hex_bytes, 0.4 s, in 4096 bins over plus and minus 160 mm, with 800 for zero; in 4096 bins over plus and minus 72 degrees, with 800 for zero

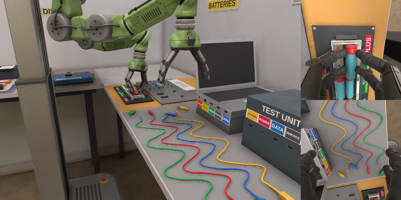R 105 171 719, 0 100 0, -99 0 -12, 126, tips 18 -74 147, 18 74 147, -18 74 147, -18 -74 147. L -79 311 1070, -15 98 -12, -94 -18 -30, 15, tips 18 15 146, 18 -15 146, -18 -15 146, -18 16 146. Base. Camera 356, 0 33 95, 100 1 0

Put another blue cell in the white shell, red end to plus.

8008008008008008000008008008008008008008008008008008008007EA7F18728087AA7F1FFF800800800800800800800800800800800800800800800
